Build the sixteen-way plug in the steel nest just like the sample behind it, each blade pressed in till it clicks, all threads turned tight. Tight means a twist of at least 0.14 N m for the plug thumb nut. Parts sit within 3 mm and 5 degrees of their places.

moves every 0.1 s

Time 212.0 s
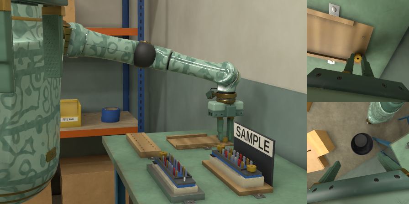C511 R468514355501600499515501599110e397451370 L562594573500600500596500528021e492521584

L499492500
L499479500
L498468499
L495461495
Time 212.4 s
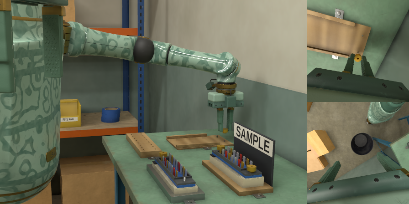C511 R468514355501600499515501599110e397451370 L561583572501600500596499528021e491518586

L488466487
L478479477
L470490468
L465496462
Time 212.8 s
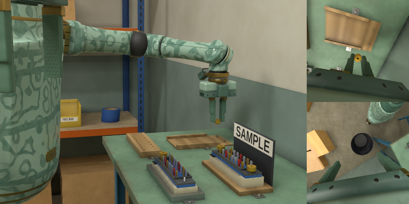C511 R468514355500600499515501599110e397451370 L554575563502600501596498528021e487513593

L462499459e495494508
L462501458499500502500
L462501457
L462500457
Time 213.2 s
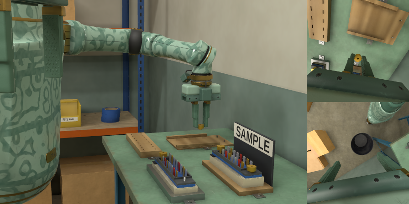C511 R468514355501600499515501599110e397451370 L536575543501600500596499529021e485511596

L465500456500501501500
L468500454
L473500451
L479500449
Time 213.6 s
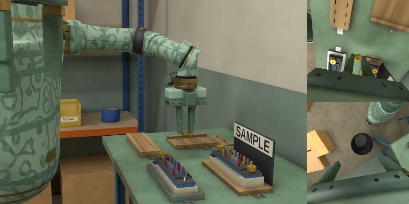C511 R468514355501600499515501599110e397451370 L524575525501600500596499528021e490510589

L484500447
L490500446
L495499445
L498499445
